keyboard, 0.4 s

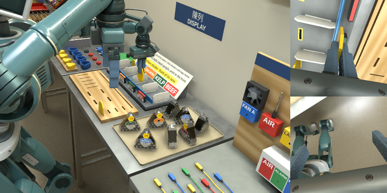R -68 312 652, 0 100 0, 25 0 -97, 110. L 17 579 1246, -1 100 -1, -87 -1 -49, 4. Base. Camera 725, 3 50 86, 100 -7 0

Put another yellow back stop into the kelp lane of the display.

L> d52 f24 w69 x4
